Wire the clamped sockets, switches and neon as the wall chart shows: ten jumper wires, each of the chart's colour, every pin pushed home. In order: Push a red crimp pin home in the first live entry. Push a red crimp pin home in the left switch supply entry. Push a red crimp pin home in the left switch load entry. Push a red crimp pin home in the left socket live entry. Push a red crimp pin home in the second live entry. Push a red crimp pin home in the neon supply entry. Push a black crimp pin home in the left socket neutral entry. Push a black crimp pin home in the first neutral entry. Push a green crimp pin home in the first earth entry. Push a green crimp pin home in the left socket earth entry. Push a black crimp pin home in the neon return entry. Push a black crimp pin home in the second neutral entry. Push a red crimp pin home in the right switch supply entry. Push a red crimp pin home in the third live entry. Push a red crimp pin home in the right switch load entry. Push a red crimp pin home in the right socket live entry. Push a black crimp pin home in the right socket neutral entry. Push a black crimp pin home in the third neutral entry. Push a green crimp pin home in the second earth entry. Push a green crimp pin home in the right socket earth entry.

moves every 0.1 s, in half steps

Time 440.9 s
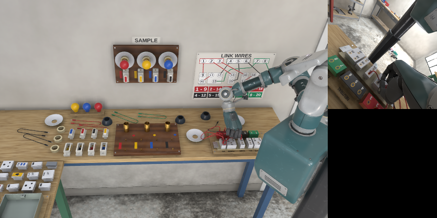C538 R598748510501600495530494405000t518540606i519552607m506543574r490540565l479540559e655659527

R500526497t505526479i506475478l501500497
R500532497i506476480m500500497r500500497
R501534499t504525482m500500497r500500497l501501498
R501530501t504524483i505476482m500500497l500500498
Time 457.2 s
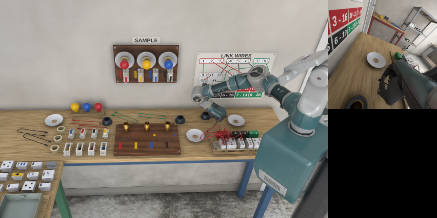C538 R587755552515598514595490469000t518538606i519552608m506545562r490543556l478542551e618669523

R506428489489512506500
R510416482483516509500
R517412472473528513500t502515491i503486490
R522422463463538520500t502518489i504483488
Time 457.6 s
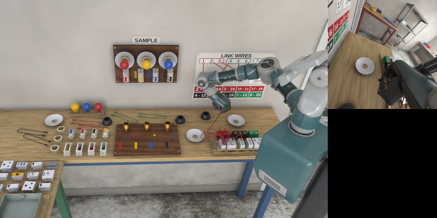C538 R590738547508600497589491456000t518538606i519552608m506545562r490543556l478542551e627660526

R524446459459542527500t503521487i505481486
R524470459461544531500t504523484i505479483
R525488457463544534500t504525481i506477480
R527496456465542536500t505528478i507475477
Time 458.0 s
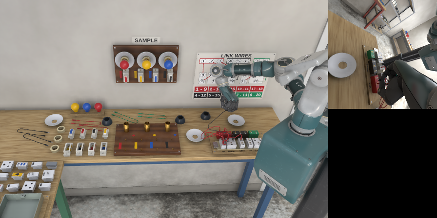C538 R594731539480594472573495432000t517538607i519552608m506545562r490543556l478542551e646660528

R528502455468542538500e606522492
R528508455471542541500e610522482
R527516456473542544500
R527526456478540545500
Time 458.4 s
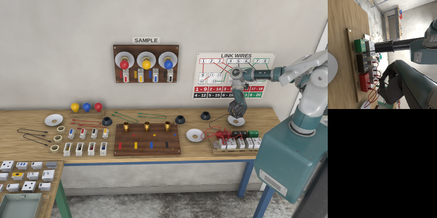C538 R598732530449579465554497416000t517539607i519552609m506545562r490543556l478542551e669665524

R524536459482536541500
R521542464488532535500
R514542474492524526500t504526479i506475478
R508534483496514518500
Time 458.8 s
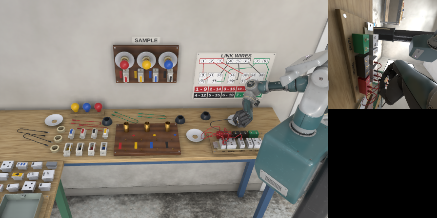C538 R601740524423558473532499405000t517539607i519552609m506545562r490543556l478542551e685671518

R503518489499506510500
Rt504523483i505478482m500501499r500501499l500500499
Rt503519487i504481486m500501498r499501498l500501498
Rt502515491i503485490
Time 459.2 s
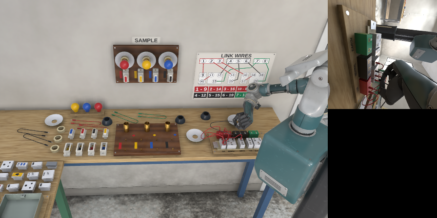C538 R602742523421556474531500405000t517538607i519552609m506546561r490544554l478543550e687672517

Rm500500501r499500500l501500500
R500500497r500500501l500499501
hold
hold
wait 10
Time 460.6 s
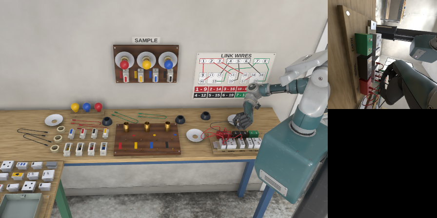C538 R602742523421556474531500405000t517538607i519552609m506546562r490544555l477542550e687672517

hold
hold
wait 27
R501500499496500507500
R504502499493500516500
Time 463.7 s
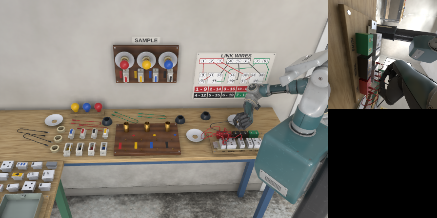C538 R602742523419552473531499405000t517538607i519552609m506546562r490544555l477542550e686672517

R506506497490500524500
R506508497487500530500
R504510499488502533500
R504512499489502531500
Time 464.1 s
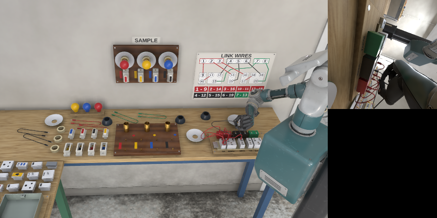C538 R603743523411534470531497405000t517538607i519552609m506546562r490544555l477542550e686677517

R506512497490500524500
R503512497493500518500
R503510497494500511500
R501510496497500506500
